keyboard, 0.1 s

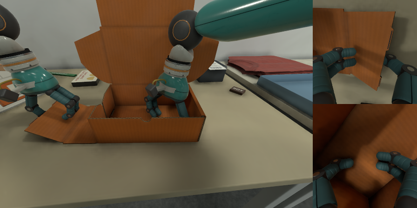R 20 255 277, -17 98 -7, -72 -7 69, 42, tips 0 -30 129, 12 29 130, -12 29 131. L -276 240 277, 13 99 0, -99 13 -1, 32, tips 0 25 130, 12 -24 131, -12 -24 131. Base. Head 0 35. Camera 260, 0 57 82, 100 0 0

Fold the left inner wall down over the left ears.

L> d7 r6 x6 thumb 0 -2 0 index 0 1 0 middle 0 1 0
